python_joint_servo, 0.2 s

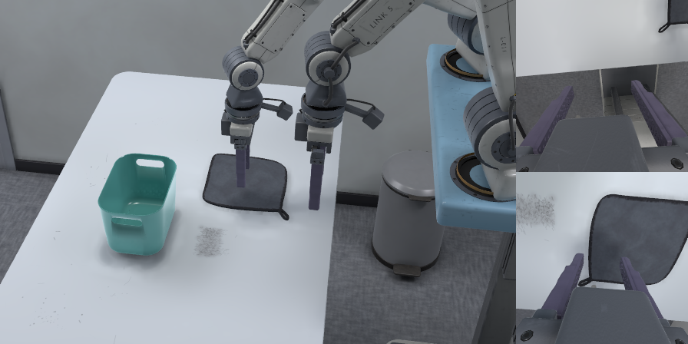R joints -25 52 90 0 38 24, 721 18 81, -1 0 -100, 2 -100 0, 50. L joints 8 7 133 0 40 -8, 566 226 233, 0 0 -100, 0 -100 0, 80. Torso joints 885. Camera 541 1255 1063, 9 -78 -62, -99 -14 2
right.servo_j([-0.430, 0.905, 1.574, 0.002, 0.670, 0.412])
right.gripper.move(0.050)
left.servo_j([0.141, 0.124, 2.328, -0.001, 0.690, -0.140])
left.gripper.move(0.080)
torso.move(0.885)

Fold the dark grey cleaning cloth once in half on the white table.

right.servo_j([-0.432, 0.912, 1.568, 0.004, 0.665, 0.412])
